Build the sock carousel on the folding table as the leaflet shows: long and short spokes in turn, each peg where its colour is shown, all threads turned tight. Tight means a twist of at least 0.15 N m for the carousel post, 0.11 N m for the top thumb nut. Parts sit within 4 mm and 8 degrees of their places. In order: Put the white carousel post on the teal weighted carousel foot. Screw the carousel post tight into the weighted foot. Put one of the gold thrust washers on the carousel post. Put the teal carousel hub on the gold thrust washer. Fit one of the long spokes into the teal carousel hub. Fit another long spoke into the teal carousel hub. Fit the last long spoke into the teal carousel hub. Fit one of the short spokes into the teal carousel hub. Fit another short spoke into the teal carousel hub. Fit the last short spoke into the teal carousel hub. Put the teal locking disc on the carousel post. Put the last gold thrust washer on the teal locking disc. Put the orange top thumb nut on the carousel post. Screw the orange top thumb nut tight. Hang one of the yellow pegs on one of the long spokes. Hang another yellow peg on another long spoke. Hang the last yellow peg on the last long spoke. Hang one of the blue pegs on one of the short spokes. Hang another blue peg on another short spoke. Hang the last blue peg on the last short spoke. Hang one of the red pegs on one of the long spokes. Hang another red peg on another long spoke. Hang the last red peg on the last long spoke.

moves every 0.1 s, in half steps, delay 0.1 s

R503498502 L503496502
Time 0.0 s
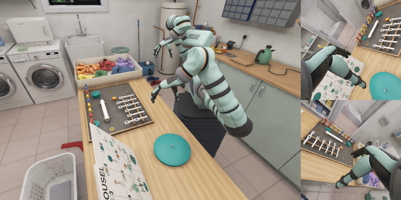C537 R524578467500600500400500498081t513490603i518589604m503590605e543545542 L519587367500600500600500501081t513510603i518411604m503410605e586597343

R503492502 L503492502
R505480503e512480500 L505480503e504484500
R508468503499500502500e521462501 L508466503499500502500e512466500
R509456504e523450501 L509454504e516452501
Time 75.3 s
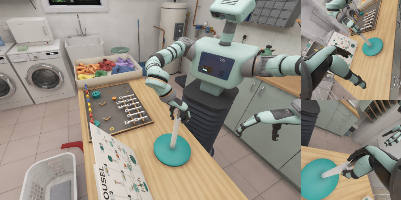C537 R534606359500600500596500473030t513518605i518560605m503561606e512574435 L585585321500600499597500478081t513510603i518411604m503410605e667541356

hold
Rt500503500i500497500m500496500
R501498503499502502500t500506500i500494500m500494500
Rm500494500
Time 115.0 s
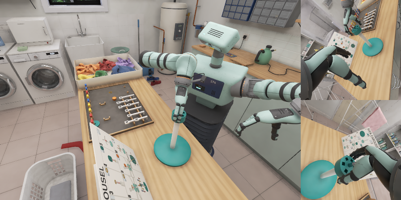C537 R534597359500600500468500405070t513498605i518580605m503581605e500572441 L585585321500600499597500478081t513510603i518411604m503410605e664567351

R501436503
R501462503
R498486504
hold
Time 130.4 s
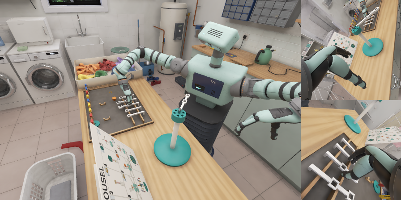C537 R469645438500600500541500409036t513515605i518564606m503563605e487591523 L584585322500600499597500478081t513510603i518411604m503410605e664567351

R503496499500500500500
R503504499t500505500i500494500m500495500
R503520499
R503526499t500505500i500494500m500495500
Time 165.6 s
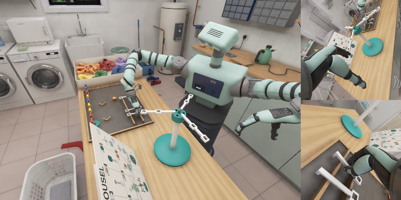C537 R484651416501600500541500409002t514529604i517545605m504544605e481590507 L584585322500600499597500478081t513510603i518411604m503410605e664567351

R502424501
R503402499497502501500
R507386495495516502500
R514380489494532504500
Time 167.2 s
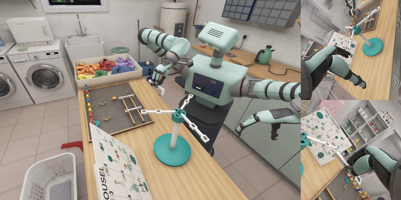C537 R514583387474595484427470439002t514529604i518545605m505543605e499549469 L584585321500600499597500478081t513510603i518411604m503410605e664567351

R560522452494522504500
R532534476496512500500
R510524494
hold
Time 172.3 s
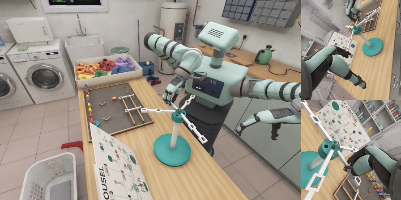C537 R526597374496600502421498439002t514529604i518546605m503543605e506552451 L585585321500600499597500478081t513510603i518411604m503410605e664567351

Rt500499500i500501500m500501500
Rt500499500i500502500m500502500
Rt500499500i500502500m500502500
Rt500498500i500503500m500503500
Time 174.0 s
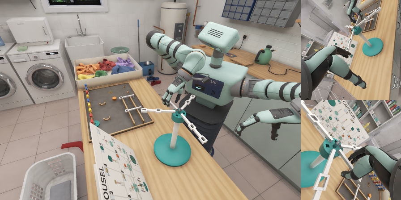C537 R530597375496600503412498452036t513515604i518563605m503564605e513546448 L585585321500600499597500478081t513510603i518411604m503410605e664567351

R539496502500542500500e564478467
R539496497500542500500
R538496492500540500500
R532496489500536500500
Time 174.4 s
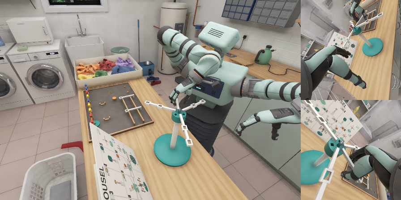C537 R538597375497600504403498478036t513515604i518563605m503564605e525542443 L585585321500600499597500478081t513510603i518411604m503410605e664567351

R525496490500530500500
R516484495500522500500
R504454500
R480442517498490499500
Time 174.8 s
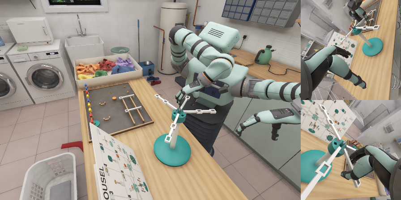C537 R544595372498600505400498502036t513515604i518563605m503564605e539540439 L585585321500600499597500478081t513510603i518411604m503410605e664567351

R440454544498468499500
R410472564498452499500e370506580
R396488573499446497500e352532594
R393500574501444498500e359554602
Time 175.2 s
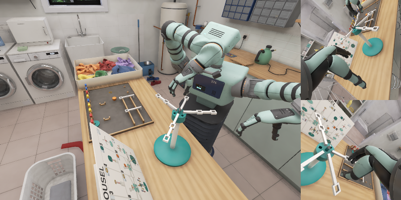C537 R532587380498600503402499480036t513515604i518563605m503564605e522538451 L585585321500600499597500478081t513510603i518411604m503410605e664567351

R398506574501442498500e375572607
R405516573501438498500
R409532575500434500500
R418554575501430498500
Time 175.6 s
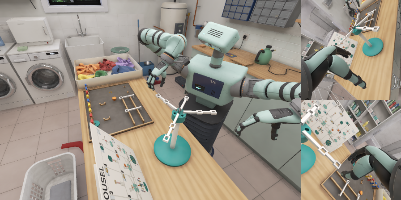C537 R507590397498600502425500434036t513515604i518563605m503564605e489559482 L585585321500600499597500478081t513510603i518411604m503410605e664567351

R431574571501428498500
R444586568501426498500
R452594563501426498500
R456598561499426497500
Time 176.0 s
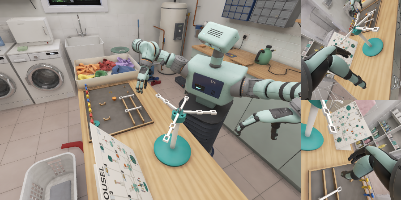C537 R493604410498600501464500407036t513515604i518563605m503564605e484574503 L584585322500600499597500478081t513510603i518411604m503410605e664567351

R457600559500426496500
R459602555499430497500
R462604548501440498500
R473596536500456500500
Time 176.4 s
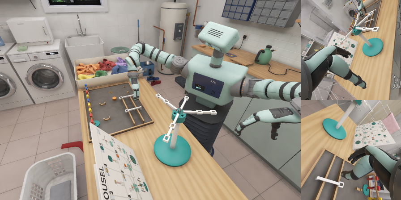C537 R483627423500600499519499402036t513515604i518563605m503564605e487582518 L585585322500600499597500478081t513510603i518411604m503410605e664567351

R487578521500474500500
R497550510500488500500
R500518504
R502500501
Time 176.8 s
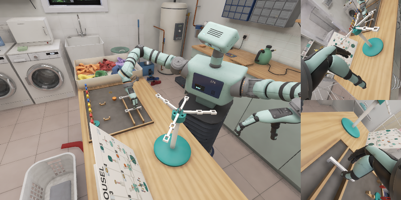C537 R479645428501600499540499409036t513515604i518563605m503564605e485588518 L584585322500600499597499478081t513510603i518411604m503410605e664567351

hold
hold
hold
hold
R503496499
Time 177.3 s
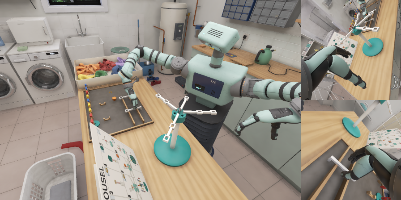C537 R479645428501600499541499409036t513515604i518563605m503564605e485588518 L584585322500600499597500478081t513510603i518411604m503410605e664567351

hold
hold
hold
R502514501t500506500i500495500m500495500
R502528501e495504488
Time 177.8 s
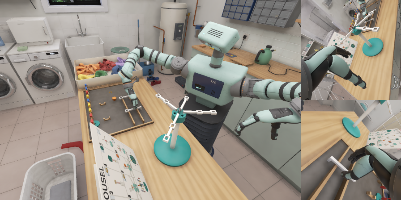C537 R479645427501600499541499409036t513515604i518563605m503564605e485588517 L584585322500600499597500478081t513510603i518411604m503410605e664567351

R502526501501500503500t500506500m500495500e495504488
R502518501t500504500i500496500m500495500
R502510501t500504500i500496500m500495500
R502502501t499504500i500496500m500495500
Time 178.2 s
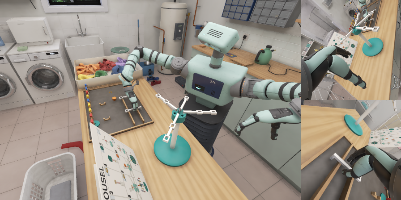C537 R479651427500600500541500409024t513521604i518558605m503558605e484589516 L584585322500600499597499478081t513510603i518411604m503410605e664568351

Rt499504500i500496500m500495500
Rt500504500i500496500m500495500
Rt500504500i500495500m500495500
Rt500504500i500495500m500495500
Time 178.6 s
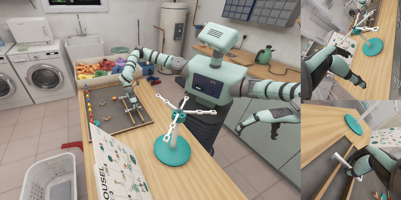C537 R479652427500600500541500409013t513526605i518552605m503551605e484589516 L584585322500600499597500478081t513510603i518411604m503410605e664567351

Rt500505500i500495500m500495500
Rt500505500i500495500m500494500
R501498503500498500500t500500499i500495500m500499500
Rt500504499i500498499m500498499
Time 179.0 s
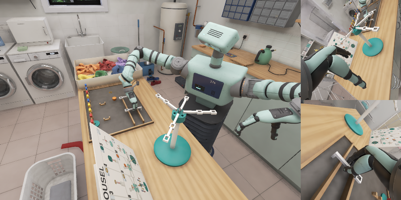C537 R479652427500600500541500409005t513529605i518548606m503546606e484589516 L584585322500600499597500478081t513510603i518411604m503410605e664567351

Rt501512496i499494497m501496498
Rt502520493i499491495m501494497
Rt502520492i499489495m501494496
Rm500493496
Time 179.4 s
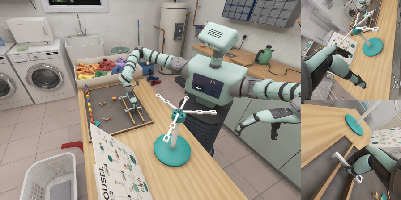C537 R479652427500600500541500409003t513531604i517547605m504546606e484589516 L584585322500600499597500478081t513510603i518411604m503410605e664567351

hold
hold
R502476501
R502450501
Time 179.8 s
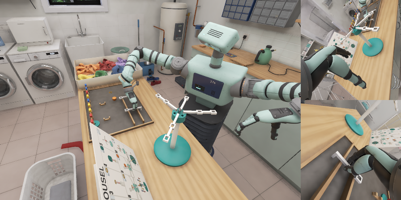C537 R479652427500600500541500409002t513531604i517547605m503546605e484589516 L584585322500600499597500478081t513510603i518411604m503410605e664567351

R503416499
R505390498498502499500
R513378487496506498500
R525378472492510498500
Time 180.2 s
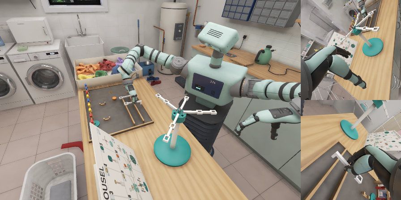C537 R479632427500600499540499408002t513531604i517547605m503546605e486583518 L584585322500600499597500478081t513510603i518411604m503410605e664567351

R534382459487512498500
R540388451483516498500
R545390446481518497500e493478470
R548392444482516495500e490478462
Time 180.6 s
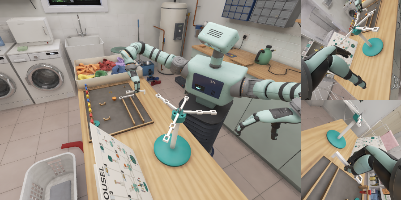C537 R487607417501599489530489405002t513531604i517547605m503546605e486579513 L584585322500600499597499478081t513510603i518411604m503410605e664567351

R552402432482516495500e486480444
R554418420483516498500e485480428
R555440404485514499500
R554462393486514497500t500518493
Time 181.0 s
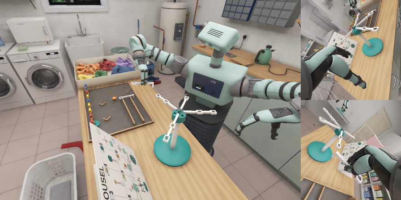C537 R497588403501598478519479404002t513531604i517547605m503546605e484575503 L584585322500600499597499478081t513510603i518411604m503410605e664567351

R555482387487512498500
R556496385488508501500
R553502386488508501500
R548508395489508499500
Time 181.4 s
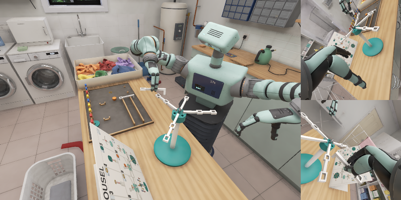C537 R509583378500596471511471405002t513531604i517547605m503546605e483571479 L584585321500600499597499478081t513510603i518411604m503410605e664567351

R536524424
R519536458496504500500
R505526485
R500508500497500501500
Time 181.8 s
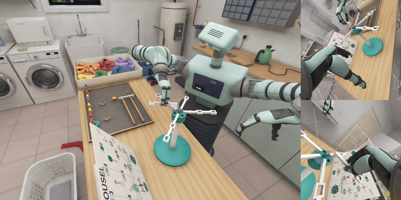C537 R518588360500594467506467406002t512531604i517547605m503546605e487572463 L585585321500600499597500478081t513510603i518411604m503410605e664567351

hold
hold
hold
hold
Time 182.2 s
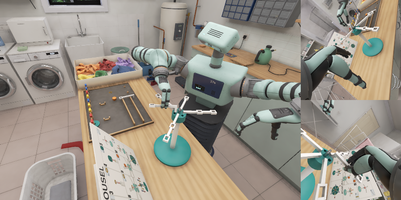C537 R518589360499594466506466406002t512531604i517547605m503546605e487573462 L585585322500600499597500478081t513510603i518411604m503410605e664567351

R498498504
hold
R500498504
hold
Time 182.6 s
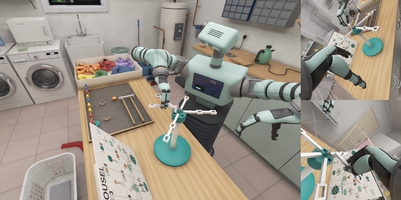C537 R517589360499594466506466406002t512531604i517547605m503546605e487573462 L585585321500600499597500478081t513510603i518411604m503410605e664567351

hold
R501500503499490502500
R498502504498484504500
R498504504499488502500
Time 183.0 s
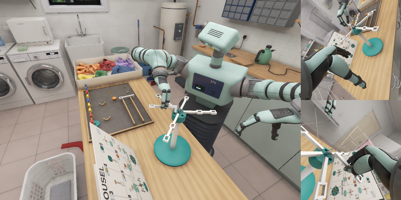C537 R518590360500594466511466407002t512531604i517547605m503546605e486574463 L585585321500600499597500478081t513510603i518411604m503410605e664567351

R500504504
R500504504
R502504505
R503502508502506501500e503490504
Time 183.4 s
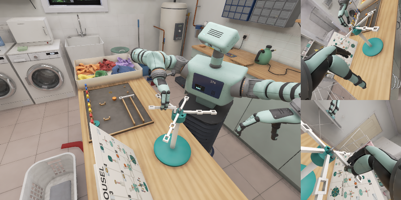C537 R517592360501594465515466407002t512531604i517547605m503546605e485576463 L585585321500600499597500478081t513510603i518411604m503410605e664567351

R502500510506514501500
R503498508518516500500
R502498501530514499500
R501498494534510499500
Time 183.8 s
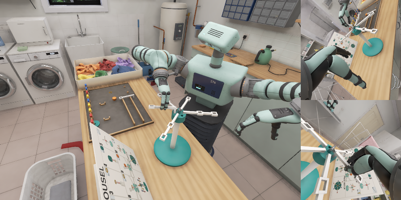C537 R517592361498597475506475403002t513531604i517547605m503546605e487572462 L585585322500600499597500478081t513510603i518411604m503410605e664567351

R499500493532504498500
R501500498519500498500
R501498503
hold
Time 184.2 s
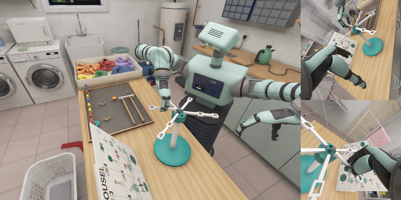C537 R518593360498600494503494400002t512531604i517547605m503546605e493567455 L585585321500600499597500478081t513510603i518411604m503410605e664567351

hold
R501496503
hold
hold
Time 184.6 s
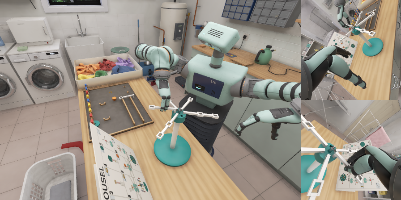C537 R518593360498600493503493400002t512531604i517547605m503546605e493567455 L585585321500600499597500478081t513510603i518411604m503410605e664567351

R501496503
hold
hold
hold
R501502503507504499500
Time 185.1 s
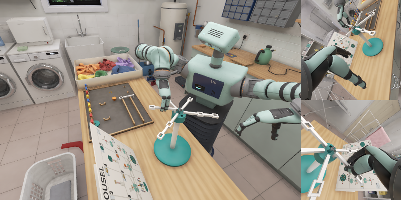C537 R518593360498600493503493400002t512531604i517547605m503546605e493567454 L585585321500600499597500478081t513510603i518411604m503410605e664567351

R499506502514506498500
R499506502510504498500
R499508502
R498508504499500497500
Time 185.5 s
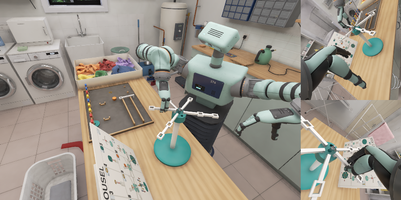C537 R518594360499600500500500400002t512531604i517547605m503546605e494566452 L585585321500600499597500478081t513510603i518411604m503410605e664567351

R499508506
R499504506499500497500
hold
hold
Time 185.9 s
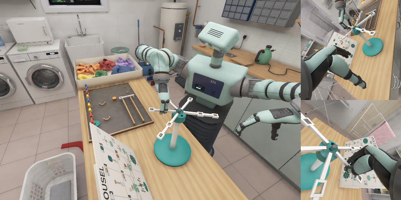C537 R517596360501600500500500400002t512531604i517547605m503546605e493568453 L585585321500600499597500478081t513510603i518411604m503410605e664567351

hold
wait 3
R500498504t501509497i500494498m501496499
Rt499500500i500499500m500499500
Rt500499500i500501500m500501500
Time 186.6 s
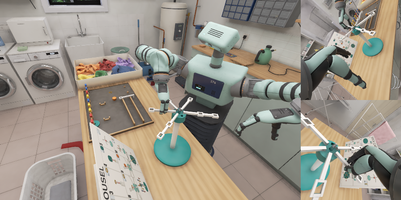C537 R517597361501600500500500400003t513531604i518547605m503546606e493568453 L585585321500600499597500478081t513510603i518411604m503410605e664567351

Rt500499500i500502500m500502500
Rt500499499m500503499
Rt500498500i500503500
Rt500492500i500508500m500509500
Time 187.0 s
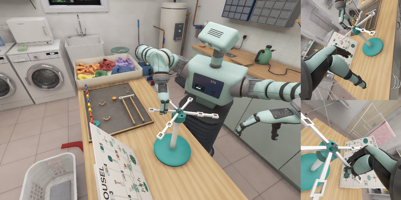C537 R517597361501600500500500400007t513529604i518549605m503548606e493568453 L585585321500600499597500478081t513510603i518411604m503410605e664567351

Rt500487500i500514500m500514500
Rm500513500
hold
hold
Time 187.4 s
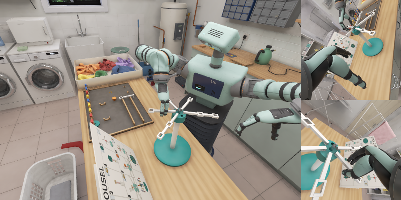C537 R517597361501600500500500400032t512517604i518562605m503562605e493568453 L585585321500600499597500478081t513510603i518411604m503410605e664567351

hold
hold
hold
R500498509500508500500
R504500520500522500500
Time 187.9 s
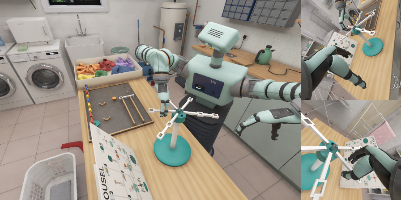C537 R517597361501600500499500400036t512515604i518563605m503564605e493568453 L585585321500600499597500478081t513510603i518411604m503410605e664567351

R508500529500534500500
R512498535500542500500
R517496538500550500500
R526496538500556500500
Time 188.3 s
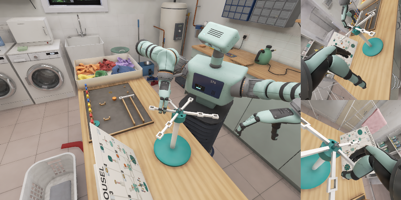C537 R519597367501600499472500404036t512515604i518564605m503564605e494562457 L585585322500600499597500478081t513510603i518411604m503410605e664567351

R531496536500560500500
R538496532502562501500
R546496525502564501500
R549496518500566500500
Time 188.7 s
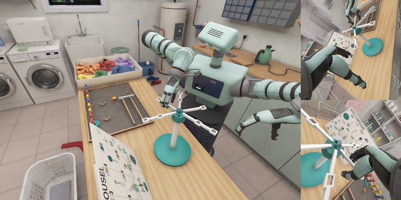C537 R526597374501600499432500427036t512515604i518564605m503564605e503550458 L585585321500600499597500478081t513510603i518411604m503410605e664567351

R549496509500564500500
R548496502502562501500
R544498497502558501500
R539498493500552500500
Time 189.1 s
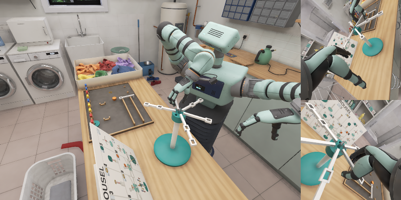C537 R537597375500600499405499467036t512515604i518564605m503564605e522539450 L585585321500600499597500478081t513510603i518411604m503410605e664567351

R532496489500544500500
R526496488500538500500
R517480493500526500500
R504452500
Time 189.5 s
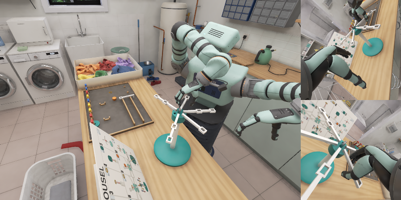C537 R543596372499600500400499501036t512515604i518564605m503564605e542537442 L585585321500600499597500478081t513510603i518411604m503410605e664567351

R478442521498488499500
R443454552500466500500
R414474573500452500500
R403490581500444500500
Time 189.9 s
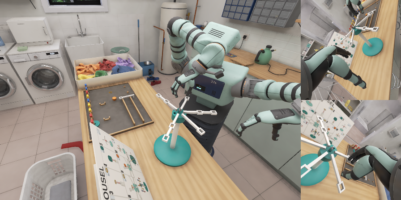C537 R535587378500600499401499485036t512515604i518564605m503564605e534534450 L585585321500600499597500478081t513510603i518411604m503410605e664567351

R401500580500442500500
R404504579502444501500
R410510582502444501500
R414520587502444501500
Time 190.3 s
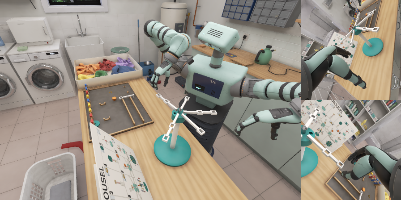C537 R513587395500600499417499444036t512515604i518564605m503564605e505541475 L584585321500600499597500478081t513510603i518411604m503410605e664567351

R421534590502444501500
R429548592503446499500
R434558592503448499500
R439562590502450501500
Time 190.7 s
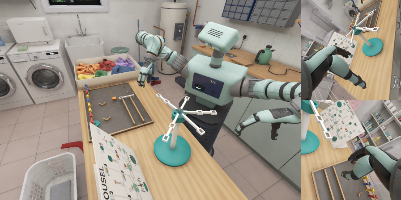C537 R494599417500600499452499412036t512515604i518564605m503564605e490565510 L584585322500600499597500478081t513510603i518411604m503410605e664567351

R444564588502450501500
R445566587502450501500
R444566588502450501500
R444564588500450500500
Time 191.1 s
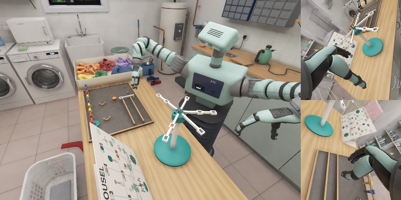C537 R481614436500600499488499401036t512515604i518564605m503564605e497577531 L584585322500600499597500478081t513510603i518411604m503410605e664567351

R444566588502448501500
R443568588502448501500
R448572581502452501500
R455580571502458501500
